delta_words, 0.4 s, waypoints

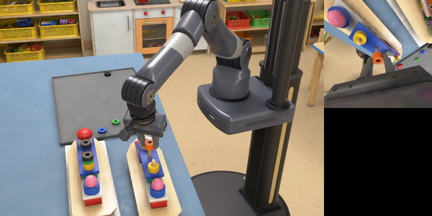R -36 694 968, 10 94 33, -95 0 31, 30. Base. Camera 865, 0 51 86, 100 0 0

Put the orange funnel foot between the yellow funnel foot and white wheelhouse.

R down 26 tipaway 0 close 11 B500499500
